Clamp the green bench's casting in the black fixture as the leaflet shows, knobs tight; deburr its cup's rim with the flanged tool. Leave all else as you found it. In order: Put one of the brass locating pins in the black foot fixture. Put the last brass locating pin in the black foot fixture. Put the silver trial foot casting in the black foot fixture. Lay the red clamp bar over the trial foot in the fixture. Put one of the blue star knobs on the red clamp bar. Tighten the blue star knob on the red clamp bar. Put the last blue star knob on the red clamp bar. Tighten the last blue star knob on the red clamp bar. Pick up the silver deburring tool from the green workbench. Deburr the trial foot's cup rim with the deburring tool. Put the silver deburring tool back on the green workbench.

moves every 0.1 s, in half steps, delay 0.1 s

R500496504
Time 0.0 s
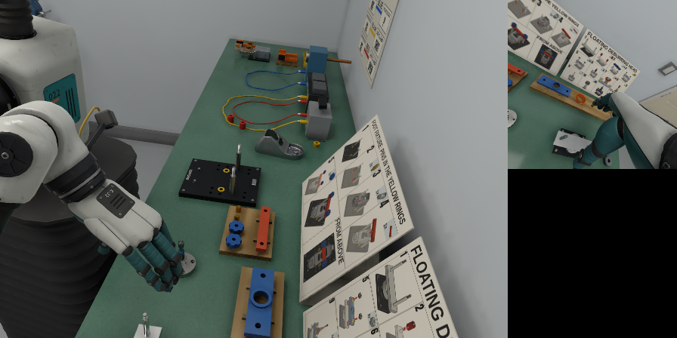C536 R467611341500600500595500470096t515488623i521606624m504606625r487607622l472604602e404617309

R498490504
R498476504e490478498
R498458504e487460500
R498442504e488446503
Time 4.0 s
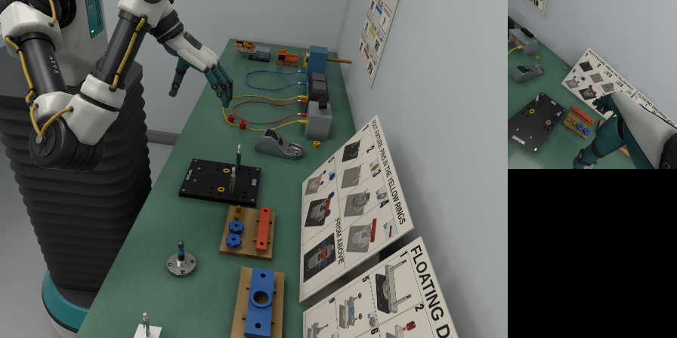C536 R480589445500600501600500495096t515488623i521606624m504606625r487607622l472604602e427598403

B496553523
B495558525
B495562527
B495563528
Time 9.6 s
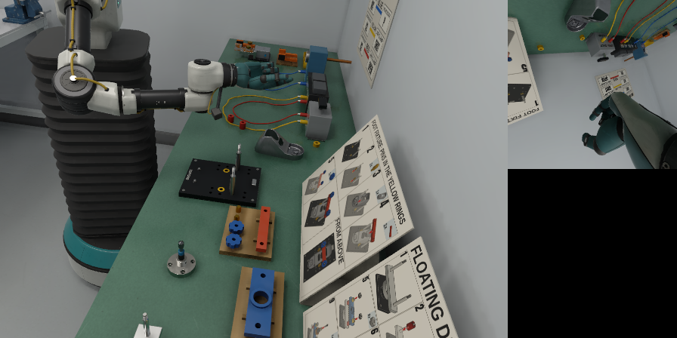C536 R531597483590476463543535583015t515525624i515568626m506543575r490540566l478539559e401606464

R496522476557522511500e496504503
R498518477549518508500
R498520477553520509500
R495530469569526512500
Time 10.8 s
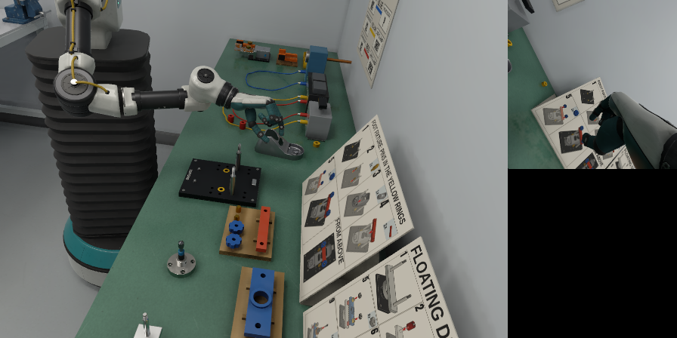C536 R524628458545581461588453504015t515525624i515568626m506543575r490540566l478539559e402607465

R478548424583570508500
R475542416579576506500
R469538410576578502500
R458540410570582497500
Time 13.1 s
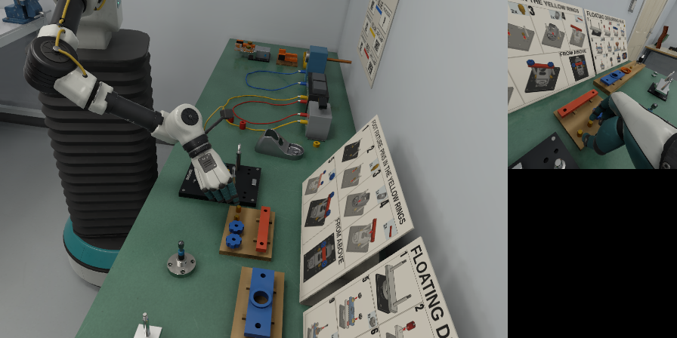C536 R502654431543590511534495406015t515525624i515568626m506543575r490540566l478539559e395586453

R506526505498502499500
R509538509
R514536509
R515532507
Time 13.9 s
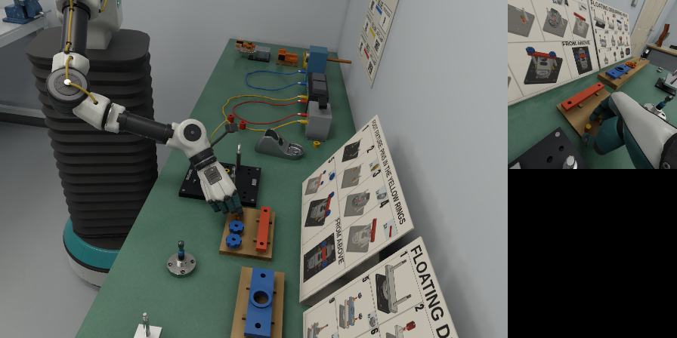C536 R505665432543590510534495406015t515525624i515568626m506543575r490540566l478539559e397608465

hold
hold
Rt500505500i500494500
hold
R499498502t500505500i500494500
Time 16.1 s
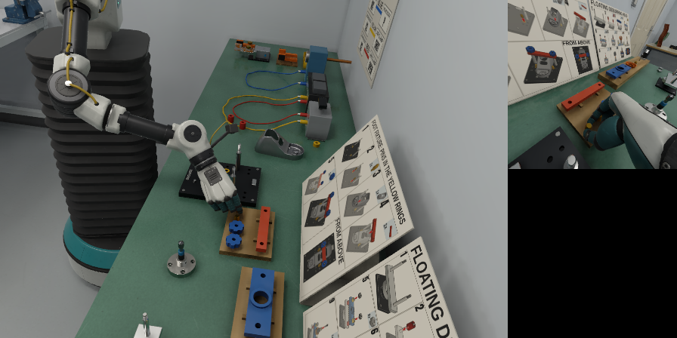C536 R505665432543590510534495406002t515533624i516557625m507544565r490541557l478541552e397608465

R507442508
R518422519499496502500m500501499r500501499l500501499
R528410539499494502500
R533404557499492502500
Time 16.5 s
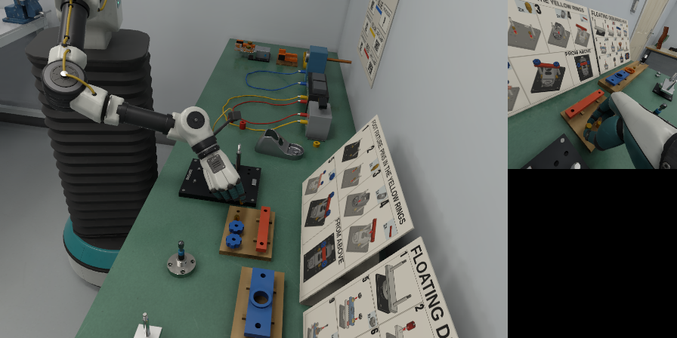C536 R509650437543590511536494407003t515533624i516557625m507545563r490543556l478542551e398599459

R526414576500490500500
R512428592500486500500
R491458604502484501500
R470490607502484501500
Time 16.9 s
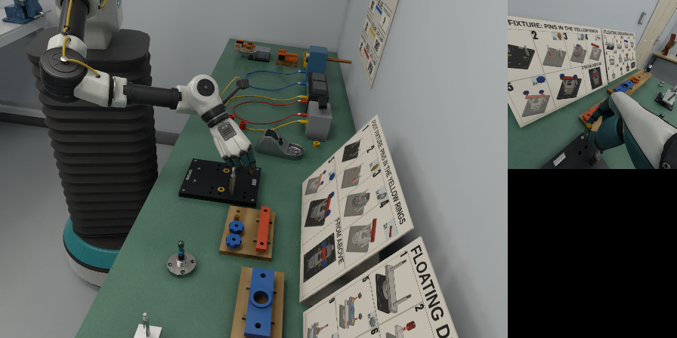C536 R511639452542590514543494410003t515533624i516557625m507545563r490543556l478542551e400590455

R452522603502486501500
R442544592500488500500
R437560579500490500500
R439572564500492500500
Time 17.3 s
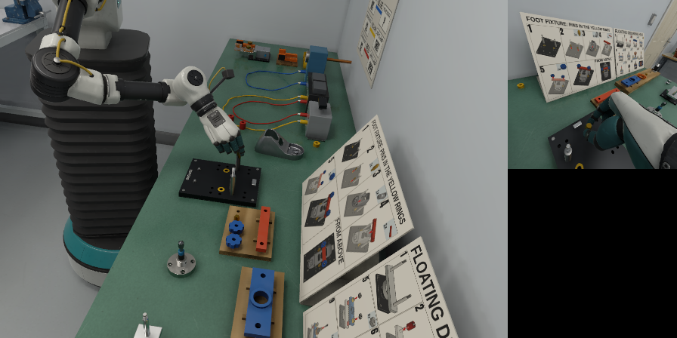C536 R501646469540590517550494413003t515533624i516557625m507545563r490543556l478542551e392597458

R454572547500494500500
R480568528500496500500
R500548513
R506526505502498501500
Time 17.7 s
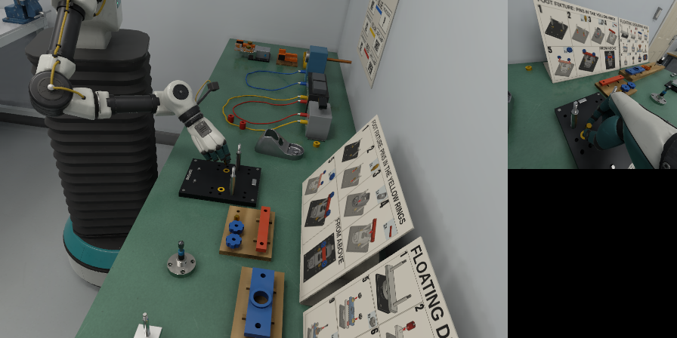C536 R495659476540590519552494415003t515533624i516557625m507545563r490543556l478542551e383615471

hold
hold
hold
hold
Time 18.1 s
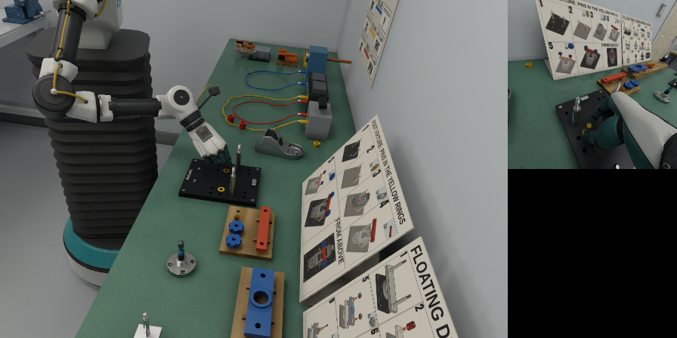C536 R495660476540590519553495415003t515533624i516557625m507545563r490543556l478542551e384615471

hold
hold
R503498504
hold
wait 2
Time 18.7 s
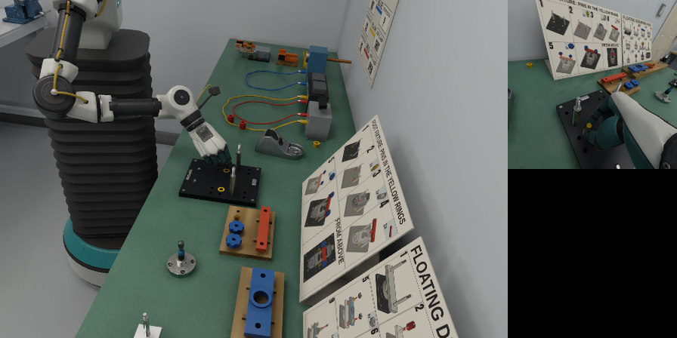C536 R495660476539590519553495415003t515533624i516557625m507545563r490543556l478542551e384616472

R498502504499500497500
R498508504
R496508503
R499504502
R500504500
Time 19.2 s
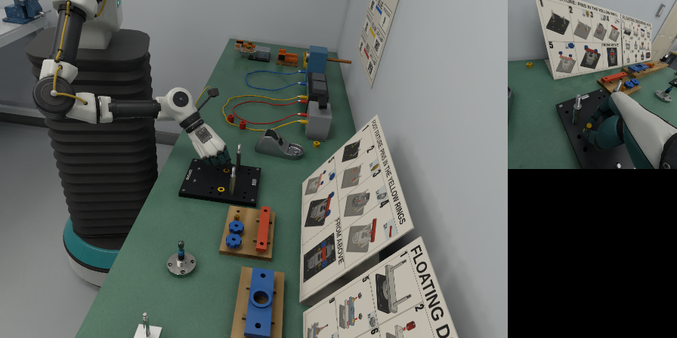C536 R495661476541589519553494415003t515533624i516557625m507545563r490543556l478542551e383617473

R502506501
R502506501
hold
R501500503
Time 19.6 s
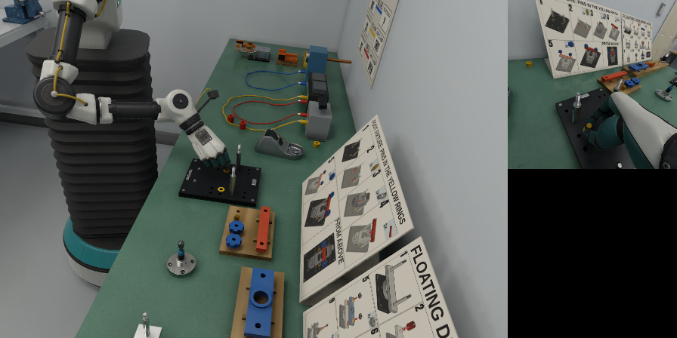C536 R495663476540589519553494415003t515533624i516557625m507545563r490543556l478542551e383618474

hold
hold
hold
R501504503
R501510503
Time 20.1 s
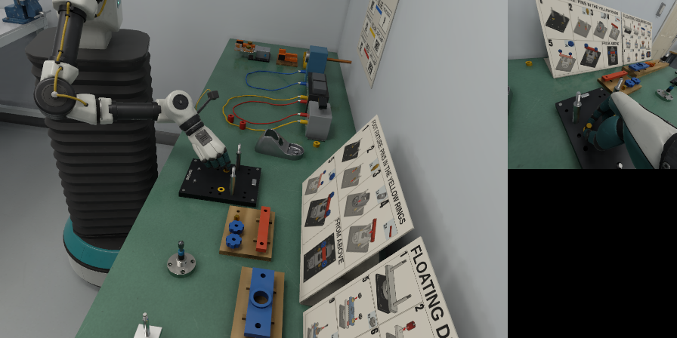C536 R495663476541589519553494415003t515533624i516557625m507545563r490543556l478542551e383618475

R501510503
hold
hold
hold
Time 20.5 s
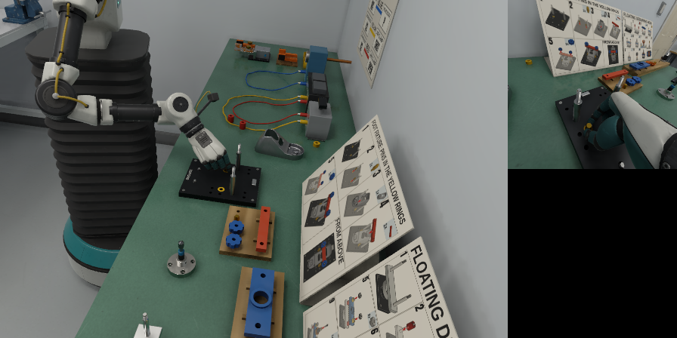C536 R495665476541589519553494415003t515533624i516557625m507545563r490543556l478542551e382620476

hold
hold
R500500500
hold
hold
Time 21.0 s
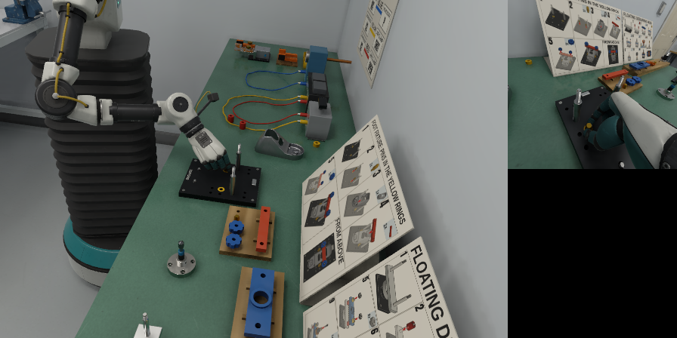C536 R495665476541589519553494415003t516533624i516557625m507545563r490543556l478542551e382619476

hold
Rt500507498i501493498
Rt499500500i500499500
Rt500498500i500502500
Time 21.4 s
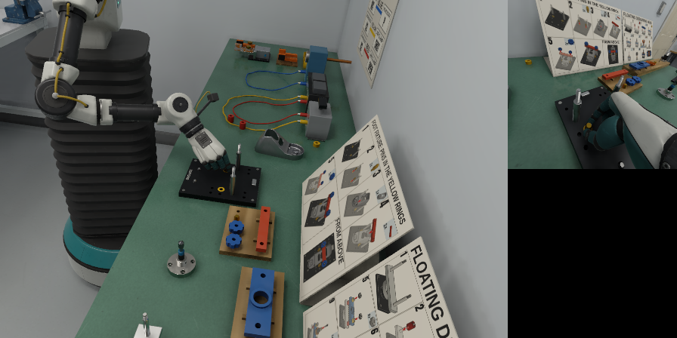C536 R495665476541589519553494415003t516533624i516557626m507545563r490543556l478542551e382619476

Rt500496500i500504500
Rt499491500i499510499m500500502r500499502l500499501
Rt499491500m500500504r500497503l501497503
Rt498490500i499506500m500499504r500498506l500498504
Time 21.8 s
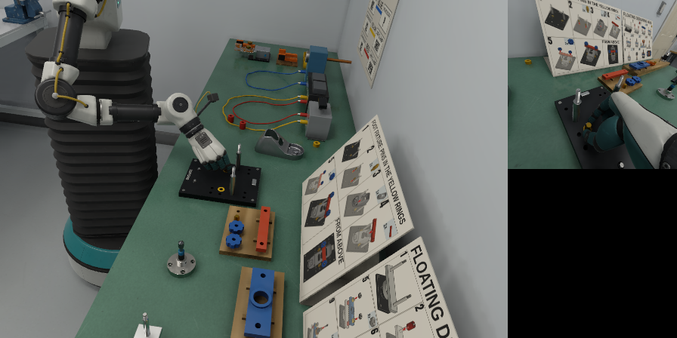C536 R495665476541589519553494415010t516529624i516564625m507545564r490542557l478541551e382619476

Rt498492500m500499507r500499504l501499506
R498486504r500500503l501500505
R496462503t498495501i500499500m500501504r500500502
R505430503t499501501m500500502r500500502l500500502
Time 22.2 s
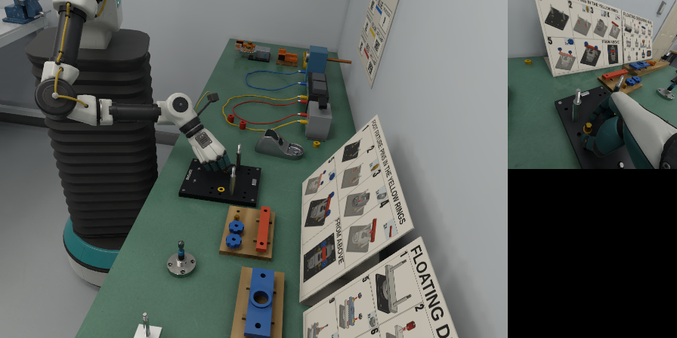C536 R495664476540589519553494415020t515521624i515568626m507543571r490540562l479540558e382617474

R525404503498498504500t500505501m499500502r500500502
R545392499498494508500t501506500r500500502
R557386491499492513500m500500502r500500502l500500501
R556398475499488517500r500500502
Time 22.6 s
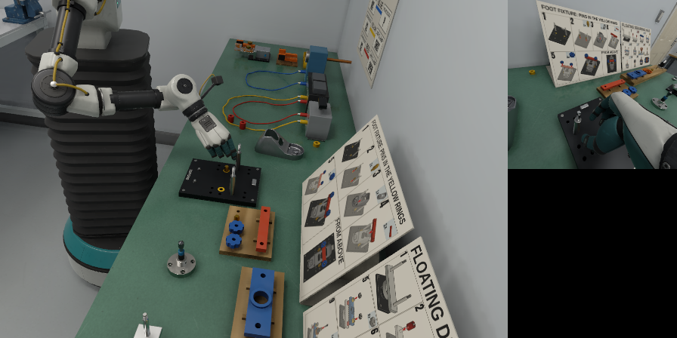C536 R500646475537591519555495416016t515525625i515568626m506543573r490540564l478540559e393602461

R552414460498484523500m500500501e575352438
R547432447499480526500e562400467
R537460435503474528500e543442487
R525486423505468527500e531482499
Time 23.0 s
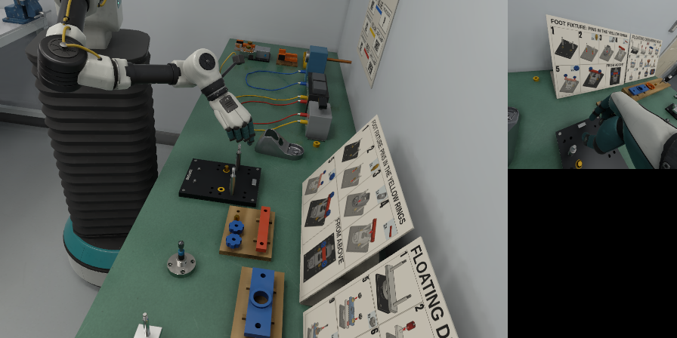C536 R509632467521595522563504423014t515526624i515568626m506543574r490540566l478539560e405581453

R512510413508466526500e527518508
R503528409509462518500
R492544404512462508500
R484554398510464493500
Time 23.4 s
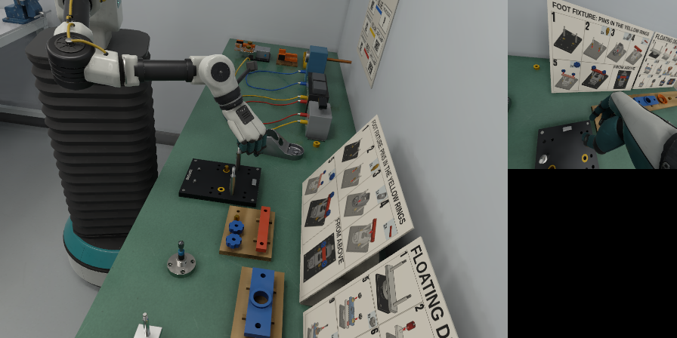C536 R510636448499595531580519443014t515526624i515568626m506543574r490540566l478540560e408583454

R477558397509468480500
R471562401505476471500
R470562404501484465500
R469558419498490466500
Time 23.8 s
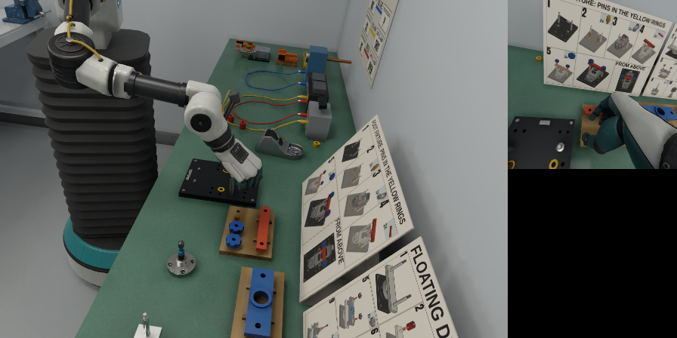C536 R507646430506593537590511458014t515526624i515568626m506543574r490540566l478540560e408583454

R474548437496494471500
R484530464495496482500
R493510488497498492500
hold
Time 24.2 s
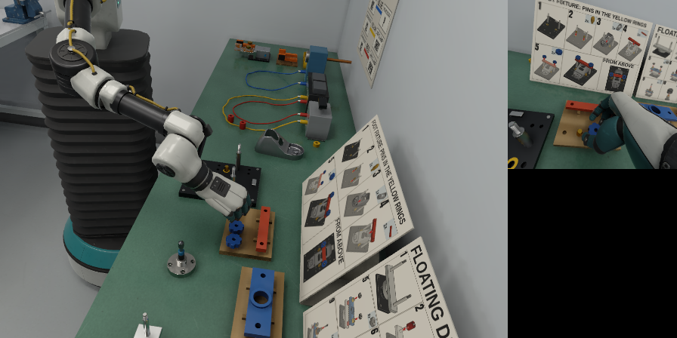C536 R503655419520591536592495461014t515526624i515568626m506543574r490540566l478540560e409587456

hold
hold
R498496504
Rt500499500i500501500
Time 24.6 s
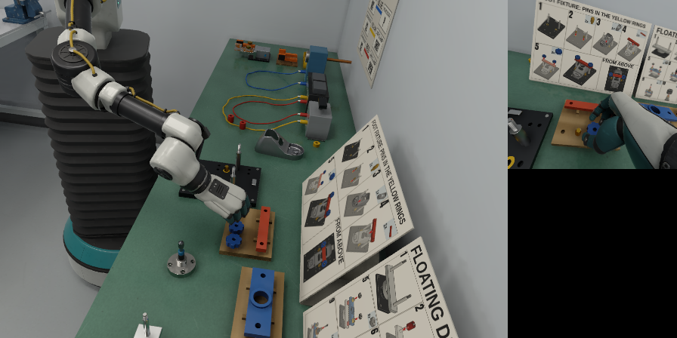C536 R503655419520591535592495461014t515526624i515568626m506543574r490540566l478540560e409587456

R499506511
R500520518500502500500
R502530523
R504530520
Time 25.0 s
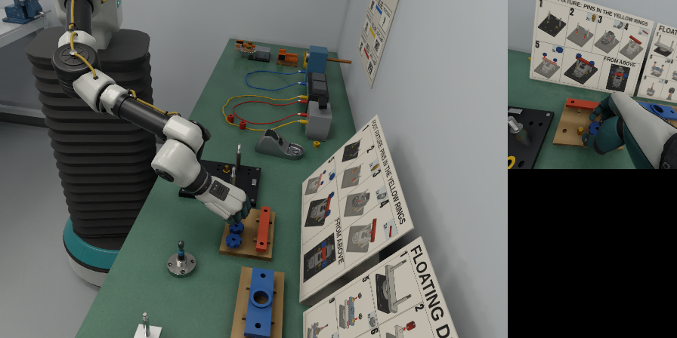C536 R504660421520591536592495461016t515525624i515568626m506543574r490540566l478540560e409590457

R506528516
R504528515
R502518514
hold
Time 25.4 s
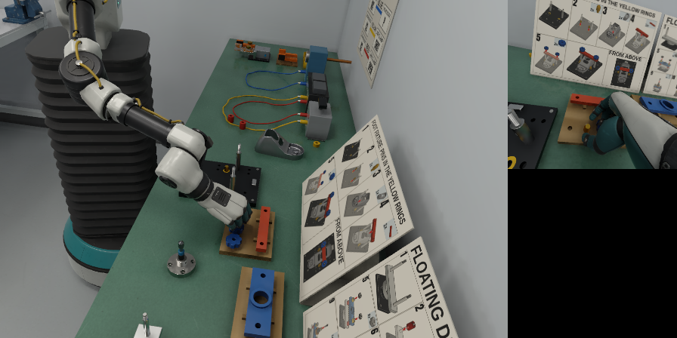C536 R505665423521591536592495461016t515525624i515568626m506543574r490540566l478540560e411595460

hold
hold
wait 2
R496494503
R496492505
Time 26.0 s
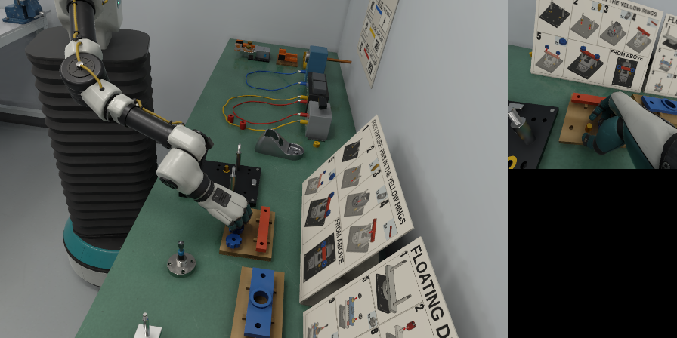C536 R505665423520591535592495461016t515525624i515568626m506543574r490540566l478540560e411595460

hold
hold
hold
Rt500505500i500494500
hold
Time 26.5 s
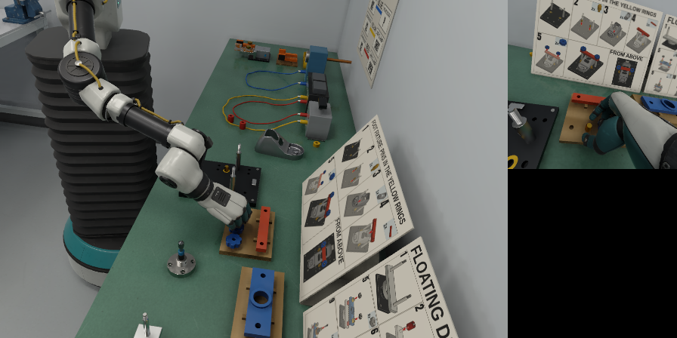C536 R505665423521591535592495461012t515528625i515566626m506543574r490540566l478540560e410595459

Rt500505500i500494500
Rt500505500i500494500
Rt500504500i501494500
Rt500504500i501494500
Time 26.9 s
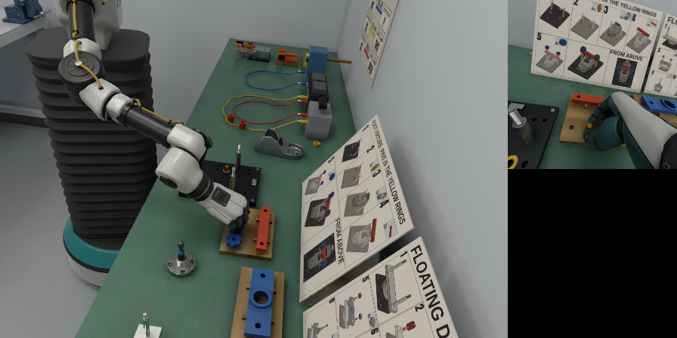C536 R505665423521591535592495461004t515533625i516559626m506543574r490540566l478540560e410595459

Rt500501500i500498500
Rt500506498i500493497m500500499r500500499l501500499
Rt501511496i502488495m500500497r500500497l501500497
R496496503t502515495i503485494
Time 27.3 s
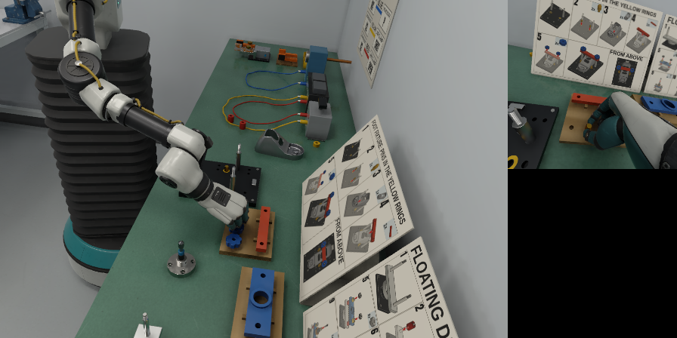C536 R505665423521591535592495461002t515533624i516557625m506544573r490540564l479540558e410595459

Rt501515495i502487495m500500497r500500497
Ri502487495m500500497r500500497l500500498
Rm500500497l500500498
Rm500500497r500500497l500500498
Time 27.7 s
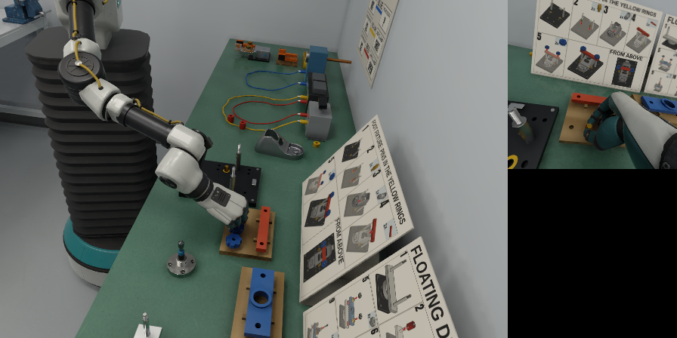C536 R505665423521591535592495461002t515534624i516557625m506544569r491540561l479540556e410595459

Rm500500497r500500497l500501498
hold
Rt502514495m500500497r500501498l500501498
hold
R498490504m500500497r499501498l500501498
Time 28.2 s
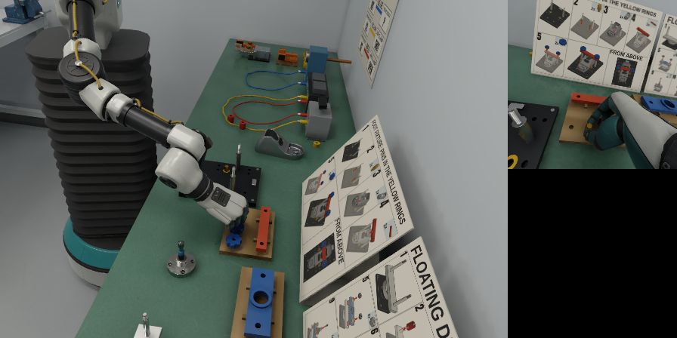C536 R505665423521591535592495461002t515534624i516557625m506544566r491540558l479541553e410595459

R498474504
R499456502
R504434495501500503500t502514496m500501499r500502499
R511422494503500508500
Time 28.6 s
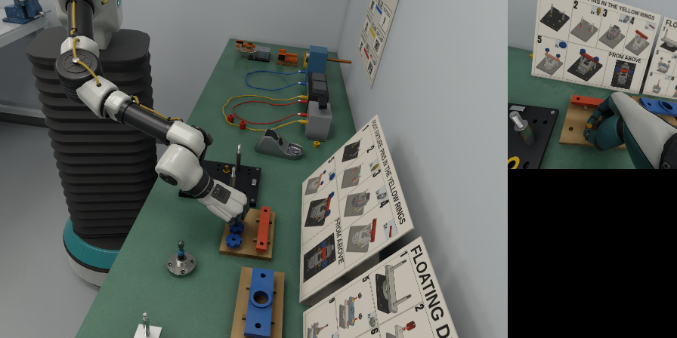C536 R505660423520591535592495461002t515534624i516557625m506544564r490541556l478542551e408590456

R513422506509506524500
R502438525511514538500
R483474545508526545500
R466508559499534544500
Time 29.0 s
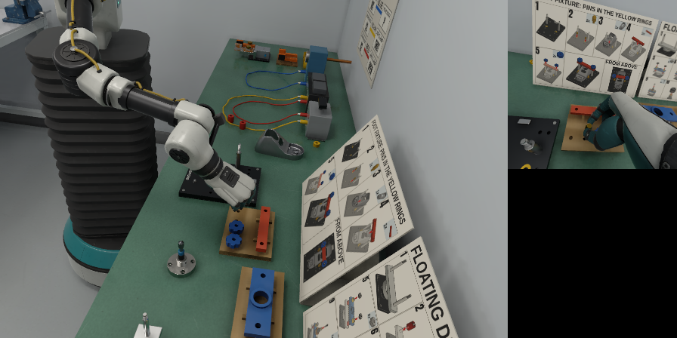C536 R506647425507591540589513456002t516534624i516557625m506545563r490543556l478542551e410585455

R458530566494542537500
R458532562488548525500
R463528556484550515500
R470518550482550505500
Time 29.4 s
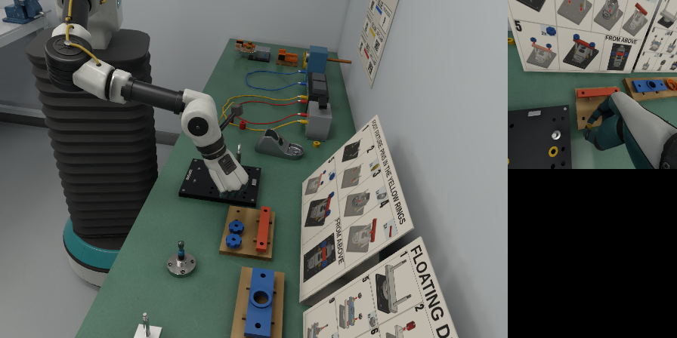C536 R498653436497594535568528432002t516534624i516557625m506545563r490543556l478542551e404582453

R476510546482550496500
R477504544482550487500
R476500546482550478500
R475496548480550471500
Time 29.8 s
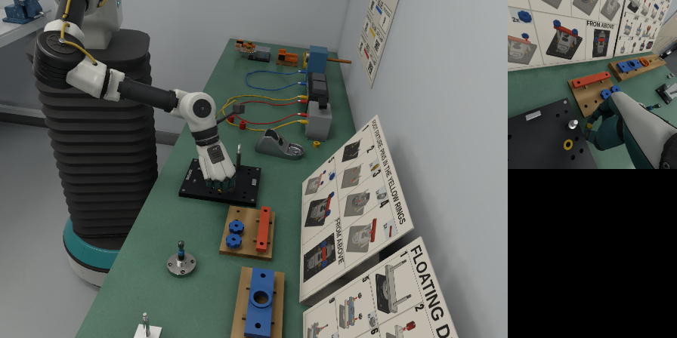C536 R494656444510597522543516411002t516534624i516557625m506545563r490543556l478542551e399582452

R475492553480550462500
R480496552483546461500
R491512538488534468500
R504528524493520481500
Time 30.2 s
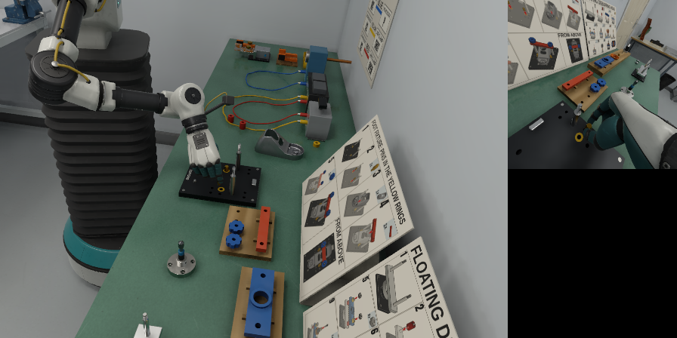C536 R491656453538592502512497401002t516534624i516557625m506545563r490543556l478542551e390605463

R508526511
hold
hold
hold
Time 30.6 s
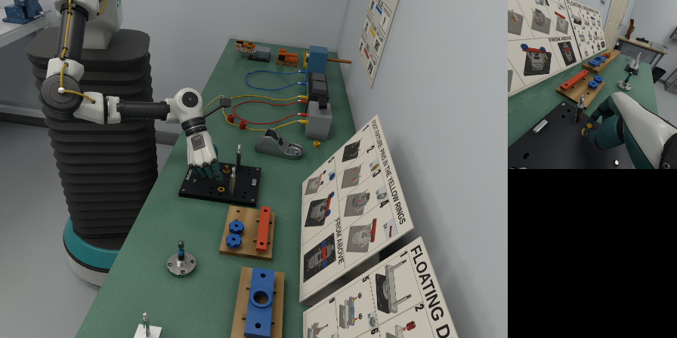C536 R492659454541591499509495401002t516534624i516557625m506545563r490543556l478542551e390614470

hold
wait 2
R502498501
hold
hold
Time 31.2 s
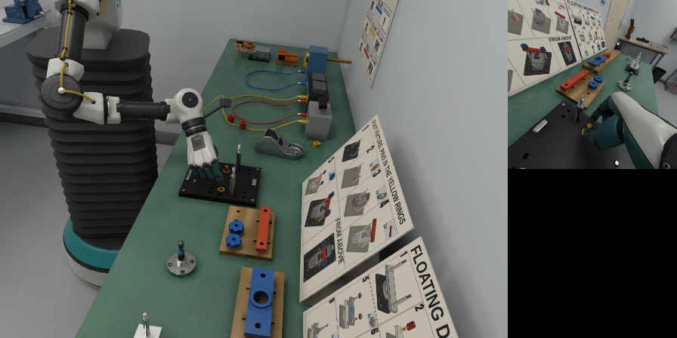C536 R492659454541591499509495401002t516534624i516557625m506545563r490543556l478542551e390614470

R501498503
hold
hold
R501502503
R501508503
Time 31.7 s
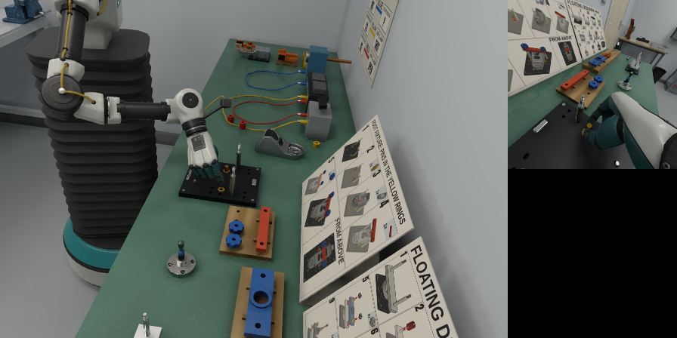C536 R492660454541591499509495401002t516534624i516557625m506545563r490543556l478542551e390615471

R501510503
R502506501
R502504501
R502504501
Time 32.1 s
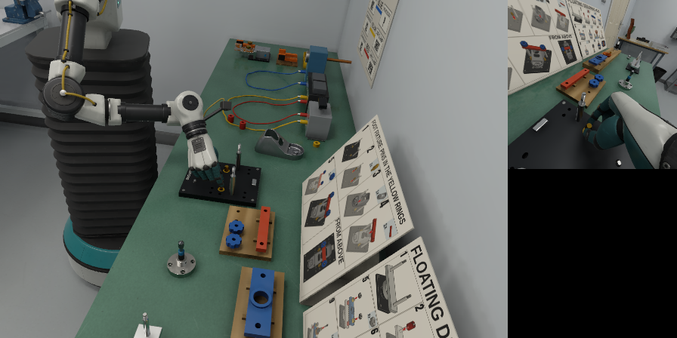C536 R493661454541591499509495401002t516534624i516557625m506545563r490543556l478542551e390616472

R499504502
R499504502
hold
R501500503
